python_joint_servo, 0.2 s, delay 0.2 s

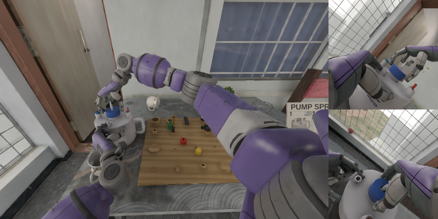R joints 127 45 -80 64 106 -69 -32, 663 -238 176, -1 0 -100, 65 76 -1, 70, tips 15 4 125, 24 89 125, 6 89 126, -10 40 66. L joints 85 2 -80 91 -38 -66 159, 594 -201 132, 61 -78 -13, -79 -58 -20, 41, tips 15 -8 125, 15 -86 125, 6 -44 75, -10 -40 66. Torso joints 287. Base. Head -48 31. Camera 182 -67 443, 58 -64 -51, -74 -67 0
right.servo_j([2.224, 0.780, -1.401, 1.113, 1.843, -1.212, -0.566])
right.gripper.move(0.070)
right.move_thumb(0.015, 0.004, 0.125)
right.move_index(0.024, 0.089, 0.125)
right.move_middle(0.006, 0.089, 0.126)
right.move_ring(-0.010, 0.040, 0.066)
left.servo_j([1.486, 0.042, -1.390, 1.585, -0.663, -1.155, 2.780])
left.gripper.move(0.041)
left.move_thumb(0.015, -0.008, 0.125)
left.move_index(0.015, -0.086, 0.125)
left.move_middle(0.006, -0.044, 0.075)
left.move_ring(-0.010, -0.040, 0.066)
torso.move(0.287)
base.move(0.000, 0.000, 0.000)
head.move(-0.838, 0.535)

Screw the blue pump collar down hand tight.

right.servo_j([2.219, 0.560, -1.309, 0.642, 1.976, -1.544, -1.208])
right.move_index(0.024, 0.090, 0.125)
right.move_middle(0.006, 0.090, 0.126)
right.move_ring(-0.010, 0.041, 0.065)
left.servo_j([1.485, 0.040, -1.390, 1.582, -0.658, -1.153, 2.780])
left.gripper.move(0.040)
left.move_index(0.014, -0.084, 0.125)
head.move(-0.836, 0.535)
